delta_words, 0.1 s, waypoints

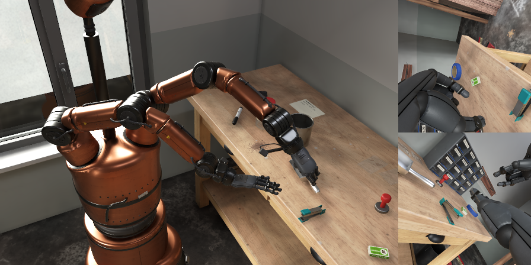R 205 985 913, 50 86 -10, 81 -51 -28, 25, tips 47 87 63, 22 121 81, 4 129 86, -15 121 82. L 343 850 856, 39 90 20, -44 -1 90, 22, tips 12 -15 105, 13 -63 105, 5 -37 62, -8 -34 56. Camera 1922, 0 61 79, 100 0 0

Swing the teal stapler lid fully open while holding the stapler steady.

R down 11 close 1i500499501m500501500r500500500 L down 11t500500500i500500500m500500500r500500501
